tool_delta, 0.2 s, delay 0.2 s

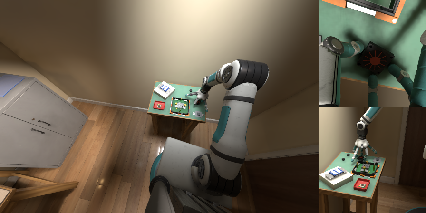R 350 813 534, 0 100 0, 74 0 67, 58, tips 0 -38 147, 113 -37 129, 22 30 146, -22 30 146, -112 -36 129. Camera 834, 0 86 51, 100 0 0

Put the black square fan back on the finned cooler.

R500501506500500500497t500504500i500500500m498498500r501498500l500500500
